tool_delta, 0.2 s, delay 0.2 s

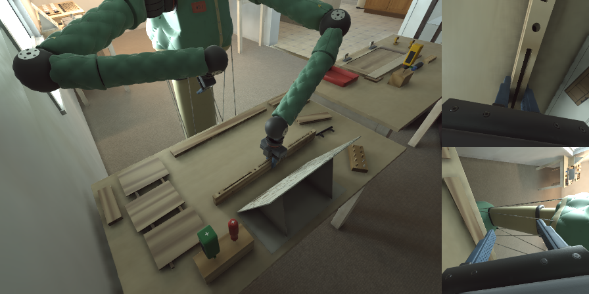R -136 423 836, -46 64 61, -39 -77 51, 80. L 177 760 668, -1 100 0, 60 0 -80, 19. Base. Camera 782, -5 69 72, 100 7 0

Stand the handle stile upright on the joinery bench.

R500500500 L500500501499501500526 B500500500
